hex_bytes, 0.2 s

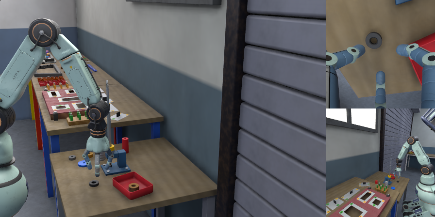R -264 674 1363, -6 100 4, 92 7 -39, 59, tips 0 -38 147, 33 19 147, -32 19 147. Base. Camera 753, 0 29 96, 100 0 0

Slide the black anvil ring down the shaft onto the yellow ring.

84F78684378F7E664F95D800800800800800800800800800800800800
